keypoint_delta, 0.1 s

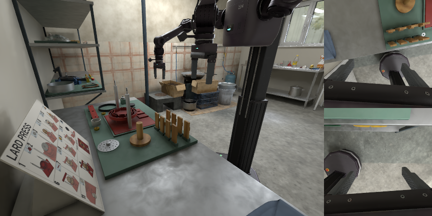R -24 218 1306, 0 100 -1, -60 1 80, 110. L 149 102 582, 0 100 0, -25 0 97, 110. Base. Camera 451, 0 36 93, 100 0 0

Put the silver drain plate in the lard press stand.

R499500498499501501499500501 L499501498500500501500501501 B524505549
